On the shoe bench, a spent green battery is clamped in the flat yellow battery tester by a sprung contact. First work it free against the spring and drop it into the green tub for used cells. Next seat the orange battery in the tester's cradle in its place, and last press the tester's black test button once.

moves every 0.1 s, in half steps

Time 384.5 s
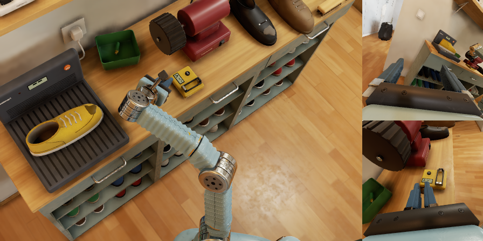C566 R516802422545554571582505443013e553796341 L434814215455507589584468545094e538795176

R573498510517536499500
R573498510518536497500
R574498508518536497500
R569498506517534499500
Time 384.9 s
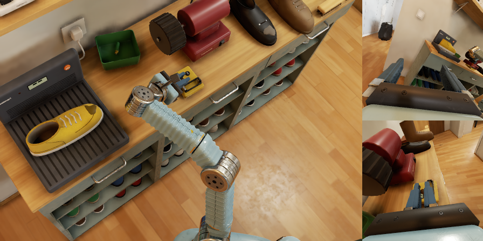C566 R532802425565544562563513424013e555796341 L434814215455507589584468545094e538795176

R544498504511522499500
R518496500
R503496500500502500500
R501496498
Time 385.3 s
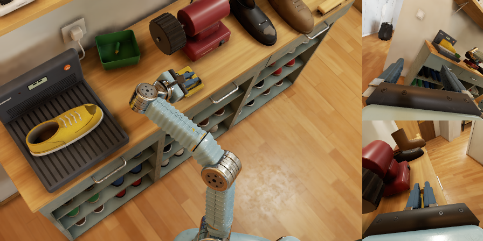C566 R538802425571540557556517419013e556796342 L434814215455507589584468545094e538795176

hold
R503504500
R503518500
R504526501503500500500
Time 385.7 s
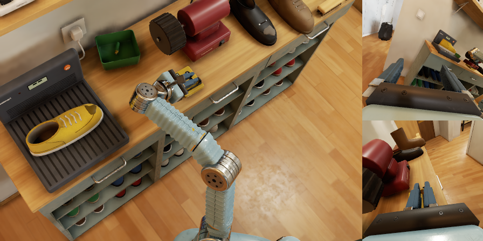C566 R538804425572541557555517418013e556796342 L434814215455507589584468545094e538795176

R503522500
R501514498499500502500
R498508499492500506500
R498504499489498509500
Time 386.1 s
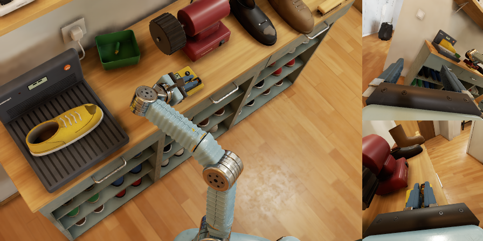C566 R538808425571542557555517418013e557796342 L434814215455507589584468545094e538795176

R496506499488498511500
R496506499488498511500
R497508500488498511500
R499508502490496512500
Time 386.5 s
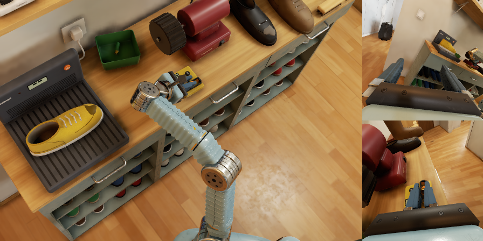C566 R536809425567551554555514418014e556796342 L434814215455507589584468545094e538795176

R499510502490496512500
R500508500488498511500
R500508500488498511500
R500508500488498511500
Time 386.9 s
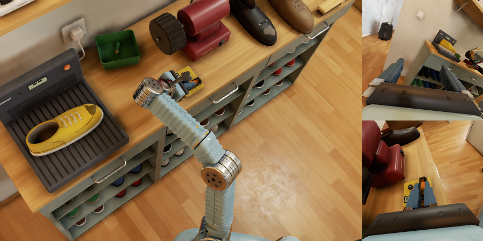C566 R536811425562560551556512418014e556797342 L434814215455507589584468545094e538795176

R502510501488498511500
R502510501488498511500
R502510501490498512500
R502510501490498512500
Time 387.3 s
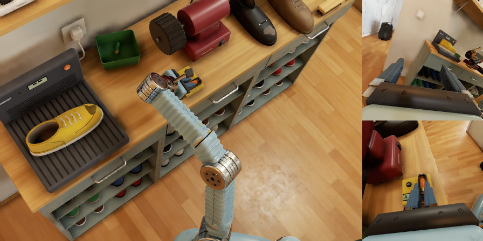C566 R536813425556568547556510418014e555797343 L434814215455507589584468545094e538795176

R502510501488500511500
R500508500491500508510
R500504500495500506506
hold
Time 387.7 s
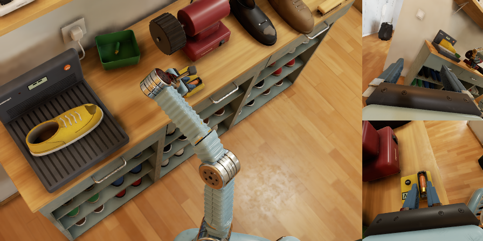C566 R535815426553573543556509417023e554797343 L434814215455507589584468545094e538795176

hold
hold
hold
R503488500
R503480500501500498500
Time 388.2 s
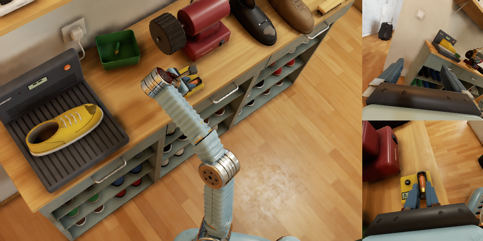C566 R536814426552574543555509417020e554797343 L434814215455507589584468545094e538795176

R506474502505500494500
R506476502508500488500
R506482502506500490500
hold
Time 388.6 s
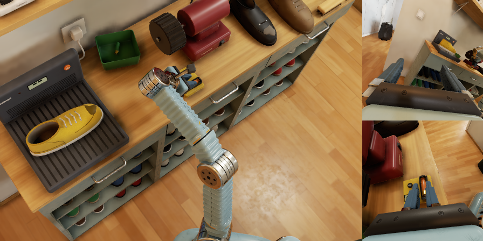C566 R536810426556569545556508418020e553797344 L434814215455507589584468545094e538795176

hold
R501498498500500500480
hold
hold
